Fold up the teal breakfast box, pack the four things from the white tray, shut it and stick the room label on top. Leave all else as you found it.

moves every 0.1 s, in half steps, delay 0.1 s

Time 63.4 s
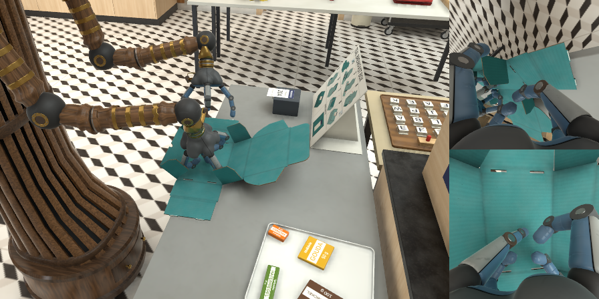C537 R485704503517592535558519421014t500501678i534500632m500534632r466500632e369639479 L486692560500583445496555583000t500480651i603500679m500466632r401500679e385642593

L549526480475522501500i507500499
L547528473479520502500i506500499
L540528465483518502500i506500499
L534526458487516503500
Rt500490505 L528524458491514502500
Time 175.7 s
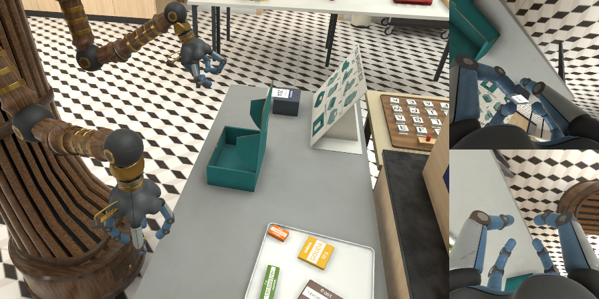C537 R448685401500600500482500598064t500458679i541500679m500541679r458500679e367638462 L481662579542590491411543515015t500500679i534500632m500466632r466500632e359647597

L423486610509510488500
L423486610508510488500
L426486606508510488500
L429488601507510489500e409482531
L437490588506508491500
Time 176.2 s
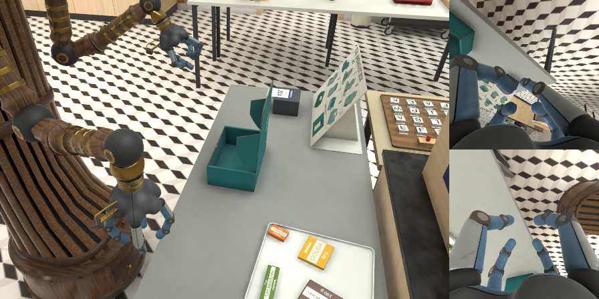C537 R448685401500600500482500598064t500458678i541500679m500541679r458500679e367638462 L461658609552585492419552527015t500500679i534500632m500466632r466500632e331644607

L450492571505506491500
L464494550504504493500
L481496524
L494498507500500500500
hold
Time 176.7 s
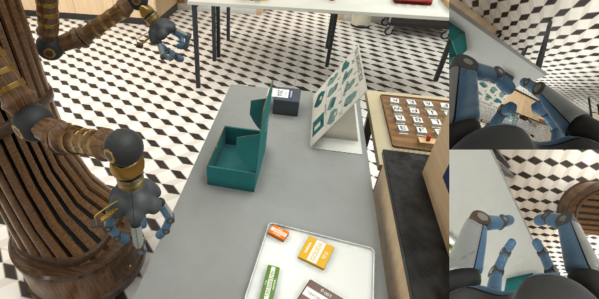C537 R448685401500600500482500598064t500458678i541500679m500541679r458500679e367638462 L453656620556583493423555531015t500500679i534500632m500466632r466500632e320641610

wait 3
L498498501
L498498501
L498498501
hold
hold
Lt500502501i501500503m500500502r499500502
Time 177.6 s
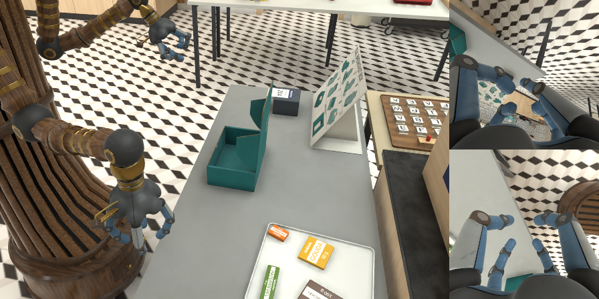C537 R448685401500600500482500598064t500458679i541500679m500541679r458500679e367638462 L453656620555583493422555531015t500500679i534500632m500466632r466500632e321641610

Lt500519507i512500522m500493518r488500521
Lt500559513i548500543m500470541r452500543
Lt500586505i589500534m500440544r411500534
Lt500584494i588500512m500433528r412500512
Li566500486r434500486
Li532500483r468500483
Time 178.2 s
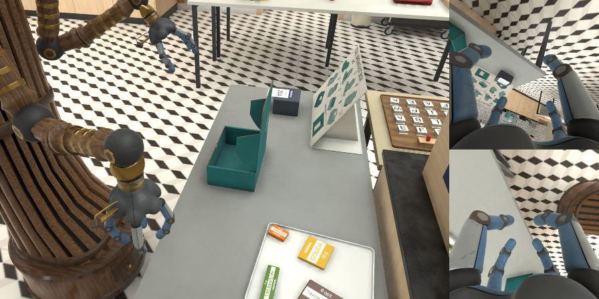C537 R448685401500600500482500598064t500458678i541500679m500541679r458500679e367638462 L453656620555583493422555531170t500593685i623500672m500403681r377500672e321641610

Lt500511496i515500488m500493499r485500489
Lr493500494
B501499501
Li502500499 B506495504
Li501500500 B513487509
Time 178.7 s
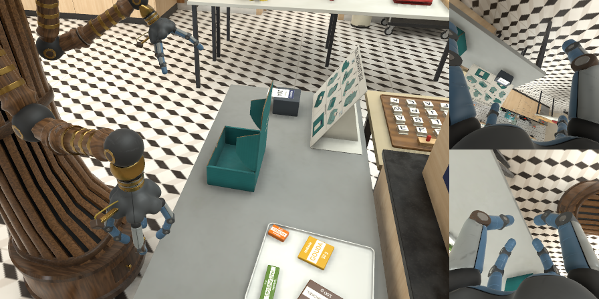C537 R449684401500600500482500598064t500458678i541500679m500541679r458500679e368638461 L453656620555583493422555531196t500610679i645500657m500390679r354500658e321641608

B522479515
Li499500501 B530472520
B536466524
B541462528
B545459531
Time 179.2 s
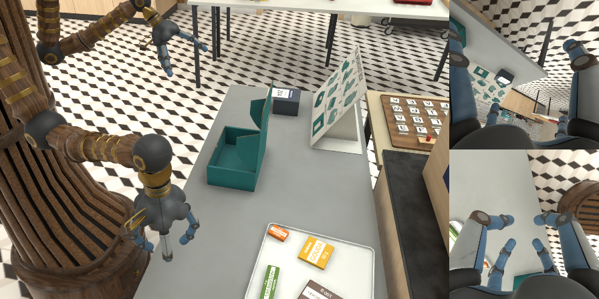C537 R471685393500600500475500597064t500458678i542500679m500541679r458500679e389638446 L459656612556583497420555525196t500610679i645500658m500390679r354500657e329641589

B547458532
B547458532
B545459531
B542461529
B538465526
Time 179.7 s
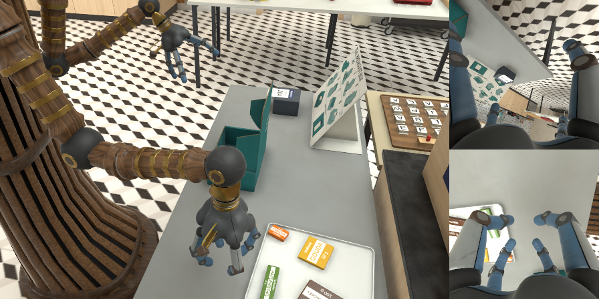C537 R509685385500600500463500593064t500458678i542500679m500541679r458500679e420638427 L471656601556583504418555516196t500610679i645500658m500390679r354500657e344641562

B532470522
B525477518
L495500505 B517484512
B509492506
hold
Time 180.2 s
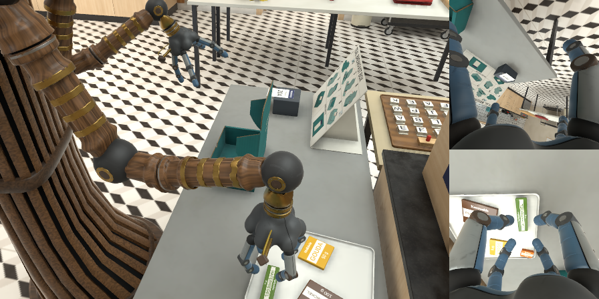C537 R530685382500600500457500590064t500458678i542500679m500541679r458500679e436638420 L478656595555583508417554510196t500610679i645500658m500390679r354500657e352641550

hold
hold
hold
hold
hold
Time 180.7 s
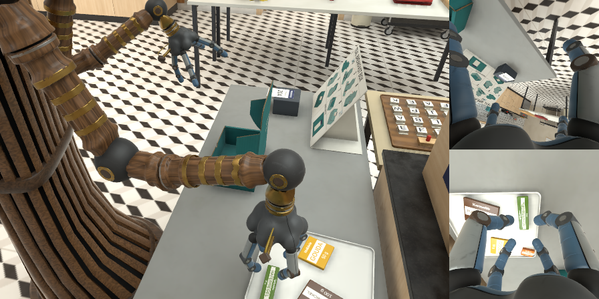C537 R530685382500600500457500590064t500458678i542500679m500541679r458500679e436638420 L477656595555583507417555510196t500610679i645500658m500390679r354500657e352641550

hold
hold
R496500499 Lt500499500
R495516495500498500500 Lt500493500m500506500
R494532490500494500500 Lt500488500m500512500
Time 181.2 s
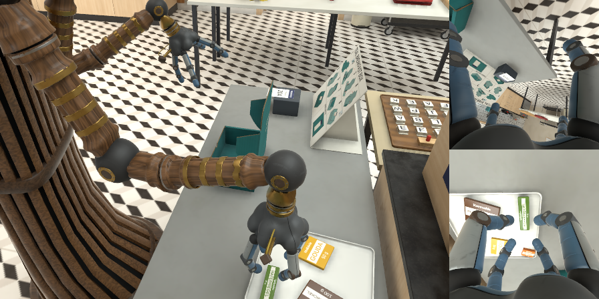C537 R530685382500600500457500590064t500458678i542500679m500541679r458500679e436638419 L477656595555583507417555510196t500609679i645500658m500390679r354500657e352641550

R494538490500492500500 Lt500489500
R494536490 Lt500491499m500510499
R496540493501498498500 Lt500494499m500510499
R496548499 Lt500495500m500511500
R498546501 Lt500495500m500512500
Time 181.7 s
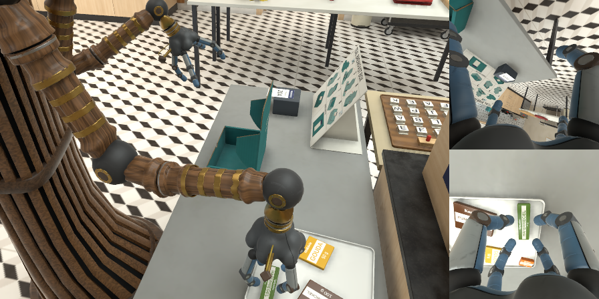C537 R529697380500600501453499588064t500458678i542500679m500541679r458500679e434639419 L477656595555583508417555510166t500594679i645500658m500408679r354500657e352641550

R498536499498500499500 Lt500493500m500512500
R498520499 Lt500492500m500512500
Lt500492500m500512500
Lt500492500m500512500
Lt500492500m500512500
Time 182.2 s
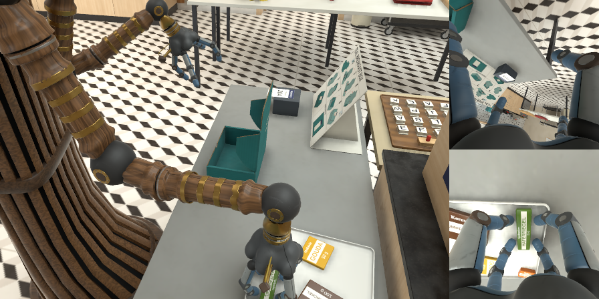C537 R529704380500600500453500588064t500458678i542500679m500541679r458500679e433639419 L477656595555583508417555510138t500583679i645500658m500426679r354500657e352641550

Lt500492500m500512500
Lt500492500m500512500
Lt500492500m500512500
R498498499 Lt500489500m500512500
Lt500488500m500512500
